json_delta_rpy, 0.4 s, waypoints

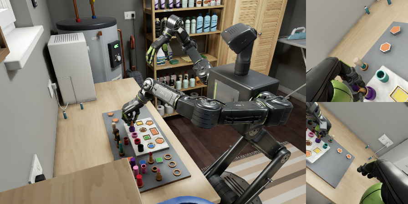R 289 -381 294, 0 -1 -100, 100 0 0, 96, tips 15 -12 123, 21 106 124, 4 106 125, -13 107 122, -28 104 102. L 550 -167 87, 2 -1 -100, -92 39 -2, 5, tips 15 -35 123, 24 -56 125, 6 -55 125, -10 -43 56, -22 -42 51. Camera 786 659 674, -34 -80 -49, -91 41 -3

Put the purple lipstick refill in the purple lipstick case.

{"right": {"position": {"x": 0.1, "y": -0.2, "z": -0.3}, "rotation": {"roll": 0.1, "pitch": 0.1, "yaw": -0.1}}, "left": {"position": {"x": 0.6, "y": -0.3, "z": -4.2}, "grip": 0.00, "thumb": {"thumb_x": 1.5, "thumb_y": -8.0, "thumb_z": -2.0}, "index": {"index_x": -1.5, "index_y": 4.0, "index_z": -1.5}, "middle": {"middle_x": -0.5, "middle_y": 4.0, "middle_z": -2.0}, "ring": {"ring_x": -0.5, "ring_y": 0.5, "ring_z": 0.4}, "little": {"little_x": 0.4, "little_y": 0.0, "little_z": 0.0}}}
